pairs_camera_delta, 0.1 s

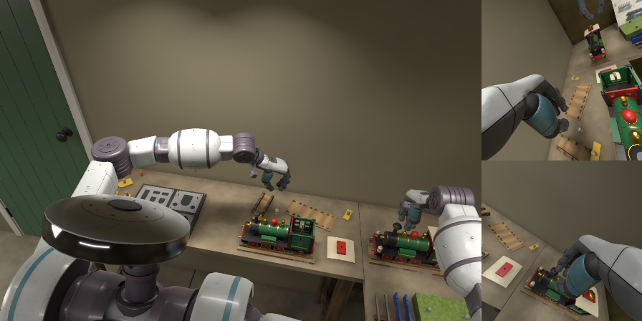R 553 203 1100, 0 77 64, 21 -63 75, 16, tips 21 40 153, 34 76 155, 9 76 155. L 137 102 1310, 5 72 70, -95 24 -18, 16, tips 22 -41 152, 34 -77 154, 9 -77 154. Base. Camera 1115, 1 -77 -64

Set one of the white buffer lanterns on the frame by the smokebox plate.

R: position x=+0 y=+0 z=+0 rotation rx=+0.1 ry=-0.1 rz=+0.0 grip=+1 thumb thumb_x=+0 thumb_y=-1 thumb_z=+0 index index_x=+0 index_y=+0 index_z=+0 middle middle_x=+0 middle_y=+0 middle_z=+0 | L: position x=+14 y=+30 z=+57 rotation rx=+2.6 ry=+4.8 rz=+2.1 grip=-3 thumb thumb_x=+0 thumb_y=-4 thumb_z=-1 index index_x=+0 index_y=+3 index_z=-1 middle middle_x=+0 middle_y=+1 middle_z=-1 | base forward=+0 left=+0 turn_left=+0.0
